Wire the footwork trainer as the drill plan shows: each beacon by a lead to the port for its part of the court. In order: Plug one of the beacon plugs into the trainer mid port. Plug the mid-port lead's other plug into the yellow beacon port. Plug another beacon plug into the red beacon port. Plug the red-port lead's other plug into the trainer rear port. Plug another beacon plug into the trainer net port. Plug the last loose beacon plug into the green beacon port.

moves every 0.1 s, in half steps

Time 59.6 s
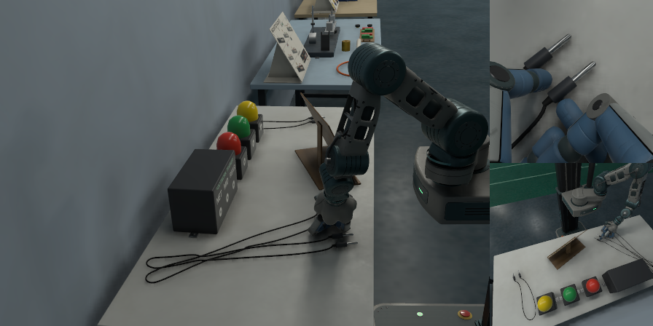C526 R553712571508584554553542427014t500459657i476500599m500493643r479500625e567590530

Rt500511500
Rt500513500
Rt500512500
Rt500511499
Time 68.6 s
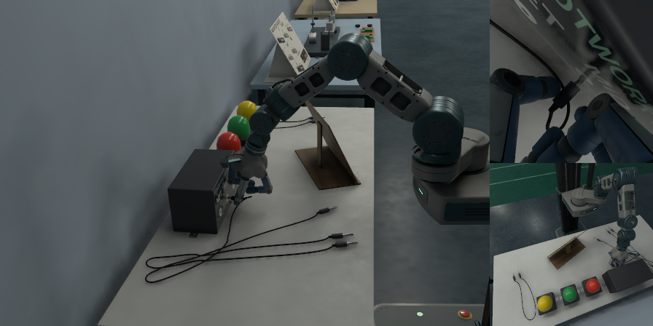C526 R487699596467594513515492598028t500471658i476500599m500518658r479500625e560593567

R518500487500498508500
R522500483499498511500
R518498484499498511500
R510500491
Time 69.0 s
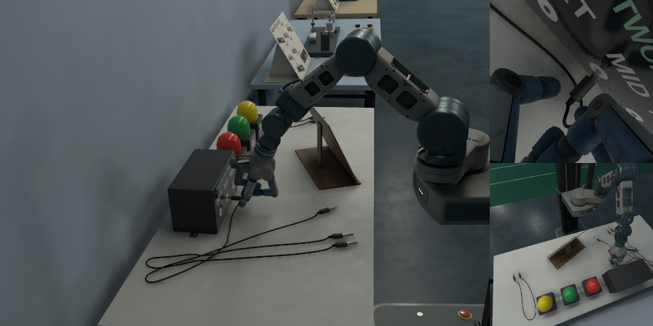C526 R491699593460591512515493599028t500471658i476500599m500518658r479500625e565590566

hold
hold
hold
Rt500509502m500486493
hold
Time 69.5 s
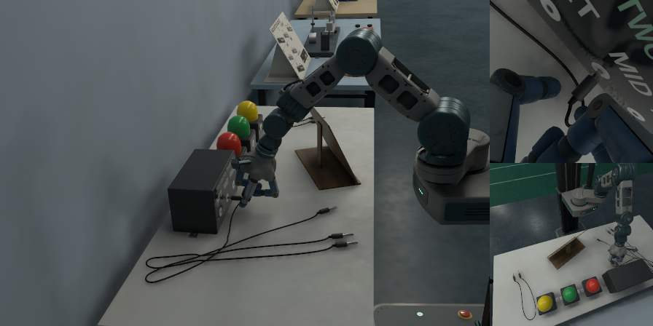C526 R491699593460591512515493599024t500473658i476500599m500516657r479500625e565590566

Rt500510501m500486493
Rt500514497m500489494
Rt500514496m500489494
R501498499t500512496m500490494
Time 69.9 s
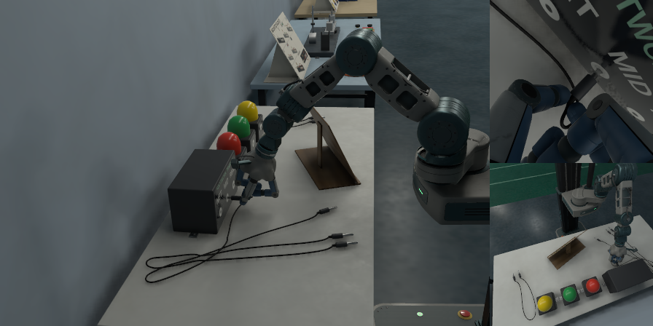C526 R491699593460591512515493599002t500486659i476500599m500506652r479500625e565590566

Rt500517493m500488492
Rt500518492
Rt500520489
Rt500523486
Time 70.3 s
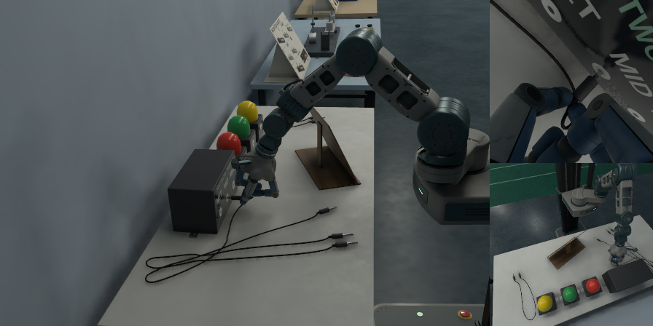C526 R491699593460591512515493599000t500489659i476500599m500508653r479500625e565590566

Rt500524485
Rt500524485
hold
hold
R494498503
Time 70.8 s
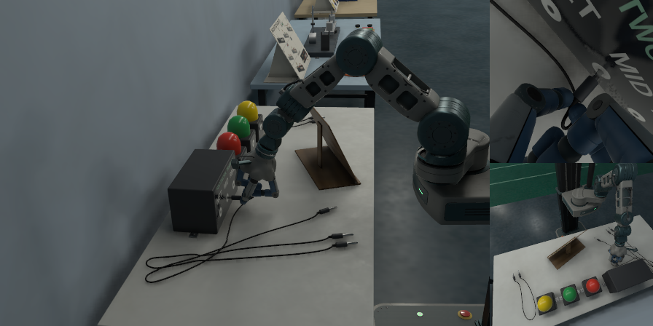C526 R491699593460591512515493599000t500490659i476500599m500508653r479500625e565590566

R490496504
R484492506
R481490509
R475490511t500505496
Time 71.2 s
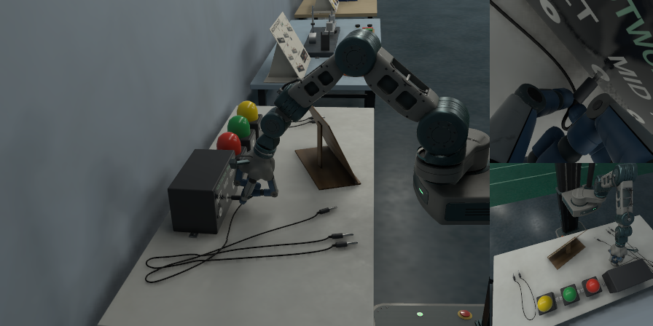C526 R490699593462592511514494599000t500490658i476500599m500508653r479500625e564590566

R471492513t500508494
R470492508t500510492
R469490501t500517489
R469486501t500522486
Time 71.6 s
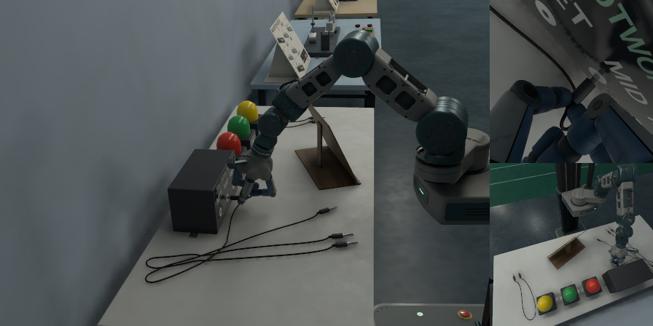C526 R489699593463592511514494599000t500488657i476500599m500507652r479500625e563591566

R466482507
R465482515
R465482521
R465484524
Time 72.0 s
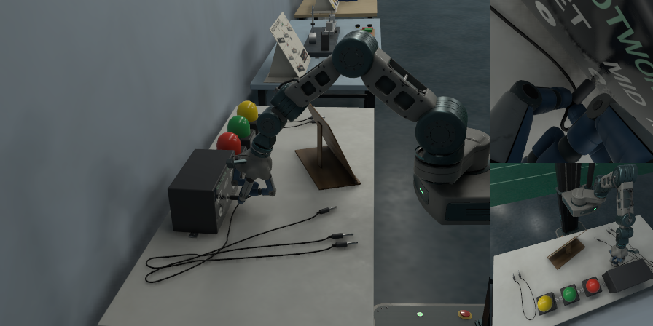C526 R489699593464593511514494599000t500488657i476500599m500507652r479500625e563591567

R465488521
R464490516t500510497
R468490512t500513496
R474488510t500513497
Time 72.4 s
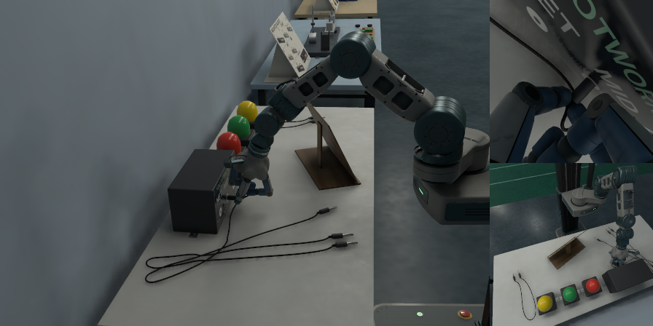C526 R487699594462592511514494599000t500488659i476500599m500507652r479500625e562592567

R475486509t500516494
R484490506t500521489
R494496505t500522486
R500500503
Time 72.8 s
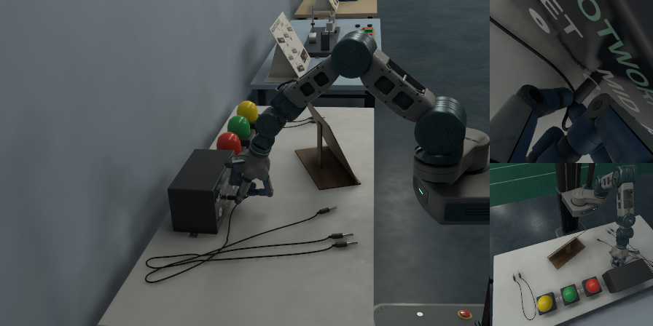C526 R487699593461591511514494599000t500490659i476500599m500509653r479500625e562591567

R505502503
R505500503t500505496
R505500503t500506494
Rt500506494
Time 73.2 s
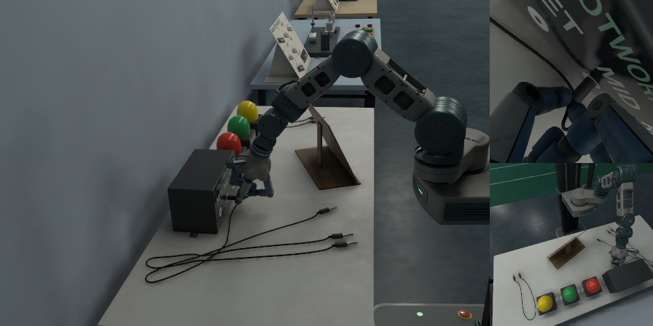C526 R487699594460591512515493599001t500487658i476500599m500507653r479500625e563591567

Rt500511492
Rt500499497m500508504
Rt500491498m500513506
R506498497m500514507
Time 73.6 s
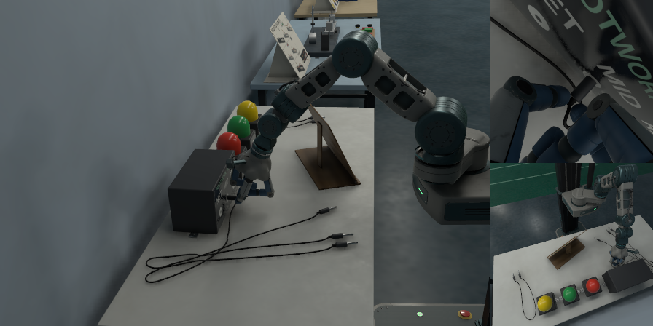C526 R488699594460591512515493599013t500482656i476500599m500514656r479500625e563591567

R503500500t500491498m500509504
Rt500487500m500499500
Rt500485502m500494499
Rt500484503m500493499
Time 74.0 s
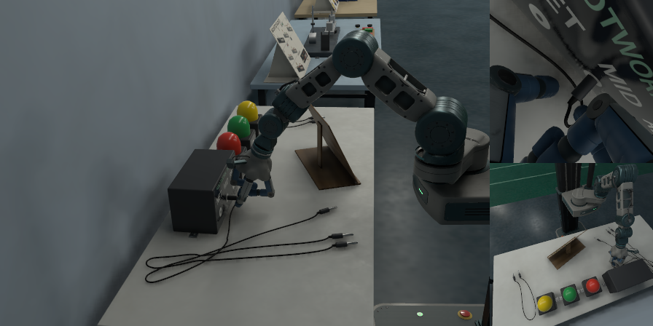C526 R488699594460591512515493599030t500467656i476500599m500516658r479500625e563591567

hold
Rm500497500
hold
hold
R513488496506490497500
